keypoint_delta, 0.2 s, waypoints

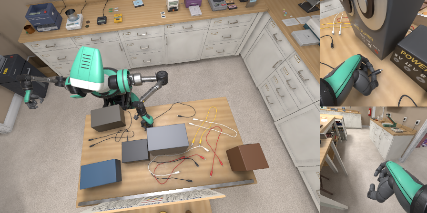R -987 959 483, 42 87 -25, -49 -1 -87, 14, tips 17 26 106, 17 68 108, 6 43 74, -10 40 66, -21 40 59. L -166 1073 317, -32 86 -40, -94 -23 25, 0, tips 18 -36 106, 18 -57 108, 6 -45 62, -10 -43 56, -22 -42 51. Base. Camera 1110, -5 90 43, 100 5 0

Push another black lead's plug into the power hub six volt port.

R501499500502501504497501496t500499500i500500500m500500500r500500500l500500500 L427494478515495479516497488t503476484i506524480m500500500r500500500l500500500 B500501500
